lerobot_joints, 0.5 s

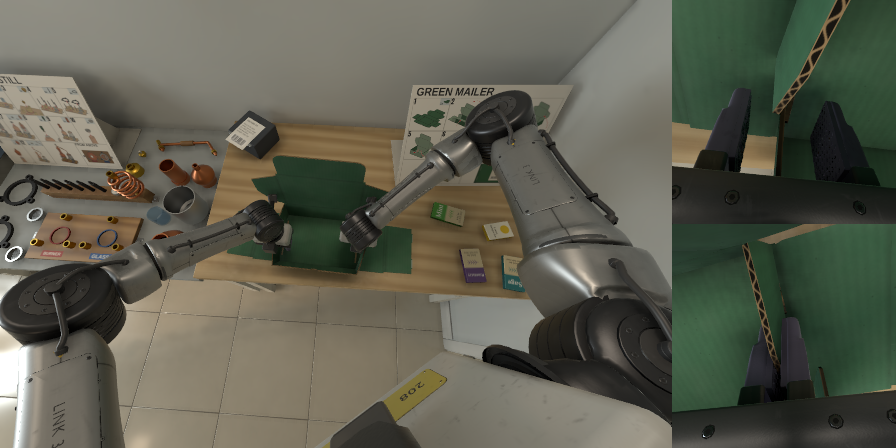R joints 74 41 -122 121 45 -73 138, 370 -203 823, 17 -16 -97, -67 -74 0, 2. L joints 78 10 -119 85 80 -59 43, 476 3 816, 0 0 -100, -62 -79 0, 48. Torso joints 473. Base. Head -31 69. Camera 208 -29 1516, 31 -19 -93, -52 -85 0
{"right_j1.pos": 74.5, "right_j2.pos": 40.6, "right_j3.pos": -121.6, "right_j4.pos": 121.1, "right_j5.pos": 44.9, "right_j6.pos": -73.1, "right_j7.pos": 138.4, "right_grip.pos": 3, "left_j1.pos": 78.3, "left_j2.pos": 9.8, "left_j3.pos": -118.6, "left_j4.pos": 85.0, "left_j5.pos": 79.7, "left_j6.pos": -59.2, "left_j7.pos": 42.7, "left_grip.pos": 51, "t1.pos": 473.2, "forward.pos": 0.0, "left.pos": 0.0, "turn_left.pos": 0.0, "pan.pos": -31.4, "tilt.pos": 68.8}

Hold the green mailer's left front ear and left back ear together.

{"right_j1.pos": 74.1, "right_j2.pos": 40.7, "right_j3.pos": -121.5, "right_j4.pos": 120.7, "right_j5.pos": 45.3, "right_j6.pos": -72.3, "right_j7.pos": 138.1, "right_grip.pos": 0, "left_j1.pos": 76.0, "left_j2.pos": 6.2, "left_j3.pos": -117.4, "left_j4.pos": 76.9, "left_j5.pos": 81.5, "left_j6.pos": -59.3, "left_j7.pos": 38.2, "left_grip.pos": 51, "t1.pos": 472.8, "forward.pos": -0.1, "left.pos": 0.0, "turn_left.pos": 0.0, "pan.pos": -31.4, "tilt.pos": 68.8}
